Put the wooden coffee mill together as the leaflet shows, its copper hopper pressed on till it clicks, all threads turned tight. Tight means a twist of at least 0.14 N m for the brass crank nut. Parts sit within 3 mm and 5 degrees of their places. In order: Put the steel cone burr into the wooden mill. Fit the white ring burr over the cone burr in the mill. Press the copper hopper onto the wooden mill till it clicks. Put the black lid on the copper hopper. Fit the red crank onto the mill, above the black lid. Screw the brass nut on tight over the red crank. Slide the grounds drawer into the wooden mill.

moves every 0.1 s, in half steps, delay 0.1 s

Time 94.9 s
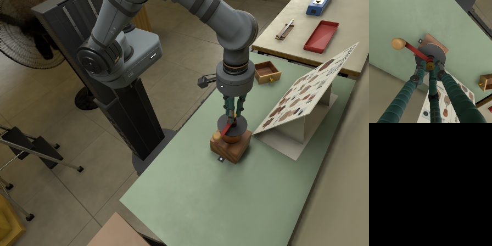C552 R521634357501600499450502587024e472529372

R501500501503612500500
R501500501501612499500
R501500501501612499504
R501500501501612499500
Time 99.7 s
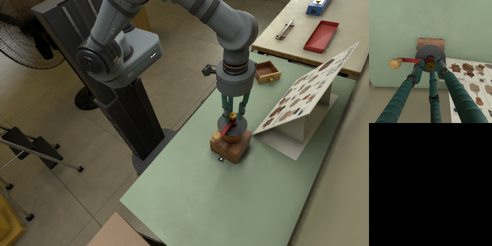C552 R521634357501600499466501594034e472530372

R499500499499392499500
R499500499499394499500
R500500500499394501500
R500500500499392501500
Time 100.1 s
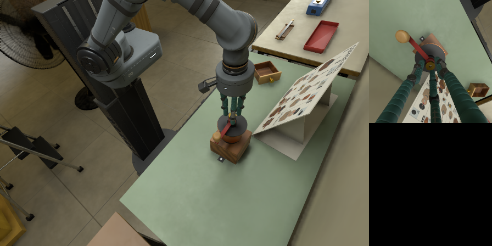C552 R521634357502600499409502541034e472529372

R500500500497392500500
R500500500497394500500
R500500500499392501500e497504500
R501500501500406500482
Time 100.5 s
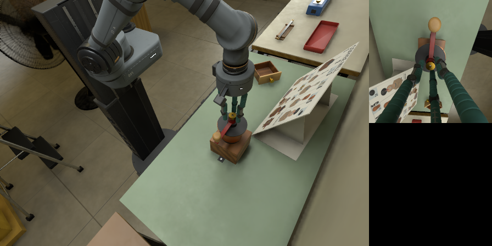C552 R521634357501600499407501463034e472529372

R500500500500482500500
R500500500500564500500
R500500500500604500500
R500500500503612500500
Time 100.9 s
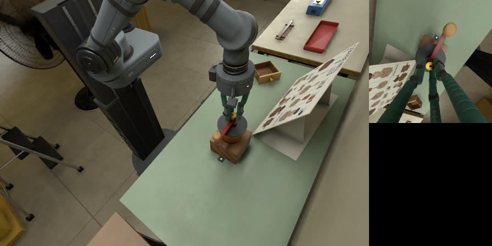C552 R521634357501600499406501467024e472529372

R500500500503612500500
R499500501501612499500e494502500
R499500501501610499500
R499500501503610500500
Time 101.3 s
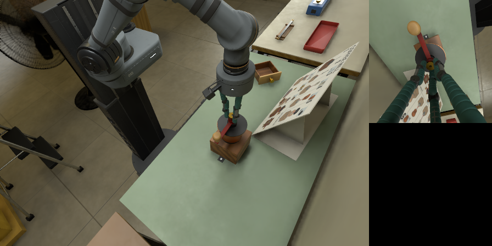C552 R521634357501600499412502547023e472530372

R499500501503610500504
R500500503503604500500
R500500503503580500500
R500500503501554499500
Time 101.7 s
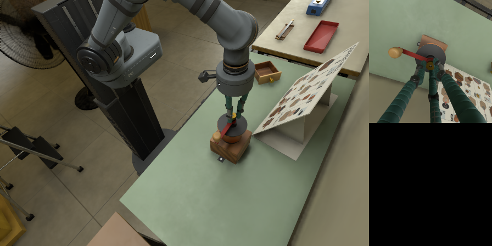C552 R521634357501600499470501595023e472529372

R500500503501540499500
R500500503501536499500
R500500503501536499500
R500500503501540499500e496504499
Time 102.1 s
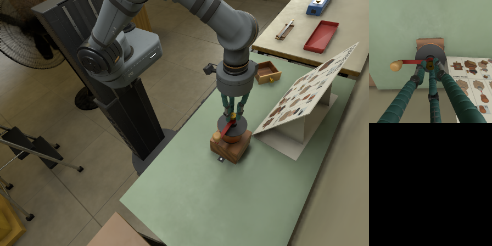C552 R521634357501600499501501600023e472529372

R500500503501566499500
R500500503501594499500
R500500503503608500500
R500500503503610500500
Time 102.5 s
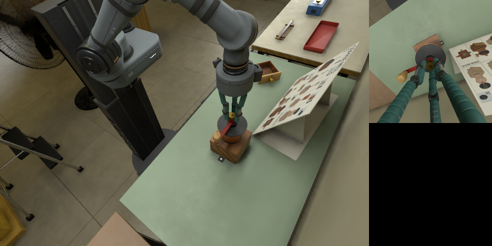C552 R521634357501600499553501585023e472529372

R500500503501610499500
R500500503501610499500e496506499
R501500501501610499500
R501500501501610499500
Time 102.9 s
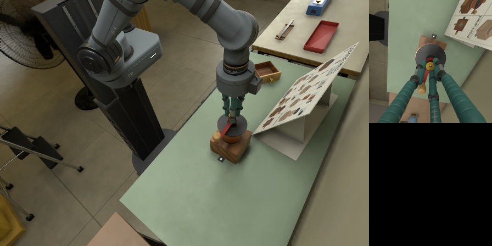C552 R521634357501600499598500518023e472530372

R501500501501610499500
R501500501501610499500
R501500501501610499500
R501500501501612499500
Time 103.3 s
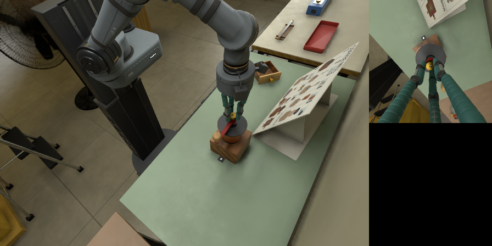C552 R521634357500600499581499441023e472530372

R501500501501610499500
R501498501503610497500
R501498501503610497500e491502497
R501498501501602499500
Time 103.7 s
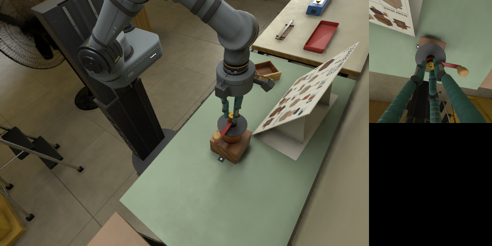C552 R521634357501600499511499401023e472530372

R500498500500564500500
R500498500500524500500
hold
hold
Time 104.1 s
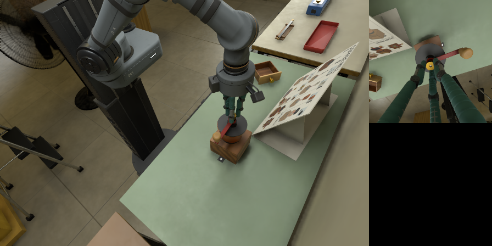C552 R521634357501600499472499404023e472530372

R500500500500484500510
R500500500500464500500
R500500500500432500500
R500502500500406500500
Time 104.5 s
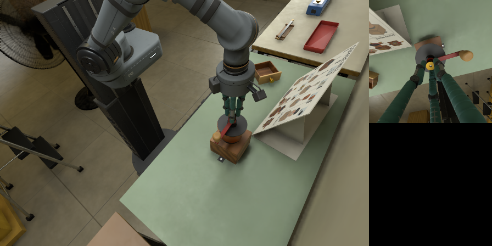C552 R521634357501600499491499400030e472530372

R500502500499392499500
R500500500499390499500
R499498499499390501500
R499500499499390501500
